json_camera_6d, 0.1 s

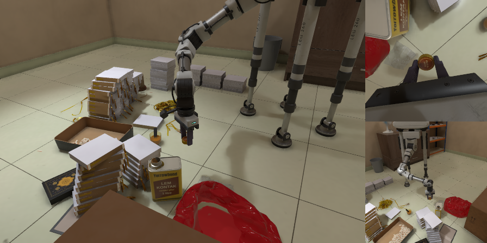R 17 71 949, 4 85 52, -49 -44 76, 38. Camera 720, -2 -86 -51
{"arm": {"position": [0.017, 0.071, 0.949], "rotation": [-0.872, 0.282, -0.400, -0.488, -0.437, 0.756], "gripper": 0.038}}

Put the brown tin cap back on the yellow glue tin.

{"arm": {"position": [-0.028, 0.074, 0.918], "rotation": [-0.845, 0.300, -0.442, -0.534, -0.422, 0.733], "gripper": 0.028}}
